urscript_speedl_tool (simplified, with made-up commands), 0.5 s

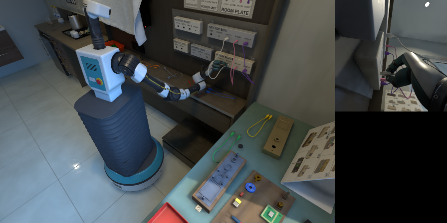R 345 642 1114, 95 -10 -30, -16 -97 -20, 3, tips 15 36 124, 23 53 125, 8 54 125, -10 42 56, -22 41 51. Base. Camera 1643, -5 68 73, 100 7 0

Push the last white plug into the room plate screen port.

speedl(in_tool([0.016, -0.012, 0.009, 0.01, 0.00, 0.01]), a=5)
rq_move(255)
set_thumb([0.002, 0.009, -0.008])
set_index([-0.002, -0.004, -0.002])
set_middle([0.000, -0.009, -0.003])
set_ring([0.000, 0.000, 0.000])
set_little([0.000, 0.000, 0.000])
set_base([0.000, 0.000, 0.000])
